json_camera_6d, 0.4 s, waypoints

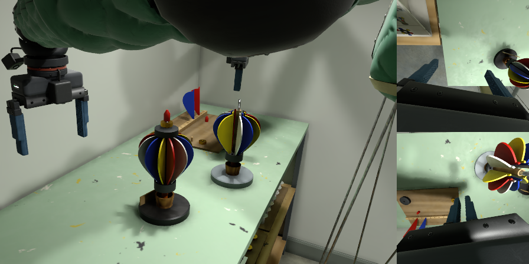R 133 -155 1193, -7 93 35, -22 33 -92, 12. L -267 12 648, -5 93 35, 61 -25 75, 110. Base. Camera 547, 6 -93 -35
{"right": {"position": [0.133, -0.155, 1.193], "rotation": [0.973, 0.145, -0.180, -0.219, 0.331, -0.918], "gripper": 0.012}, "left": {"position": [-0.267, 0.012, 0.648], "rotation": [-0.794, -0.255, 0.552, 0.605, -0.252, 0.755], "gripper": 0.110}, "base": [0.000, 0.000, 0.000]}

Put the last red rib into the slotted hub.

{"right": {"position": [0.093, -0.200, 1.304], "rotation": [0.509, 0.357, -0.783, -0.858, 0.141, -0.493], "gripper": 0.017}, "left": {"position": [-0.268, 0.012, 0.647], "rotation": [-0.795, -0.256, 0.550, 0.605, -0.252, 0.756], "gripper": 0.110}, "base": [0.000, 0.000, 0.000]}
